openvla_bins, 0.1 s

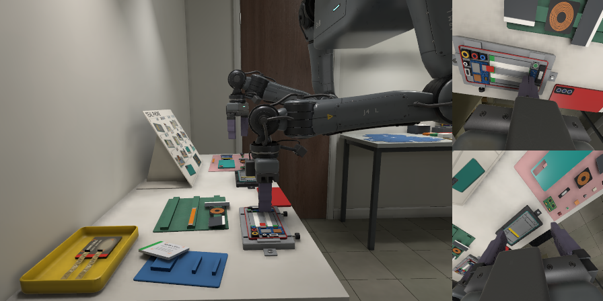R 49 -63 1029, 3 98 17, 50 -16 85, 94. L 94 134 634, 3 99 17, 1 -17 99, 0. Base. Camera 273, -3 -99 -17

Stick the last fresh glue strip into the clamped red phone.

128 128 128 128 128 128 255 128 128 128 128 128 128 0 128 128 128
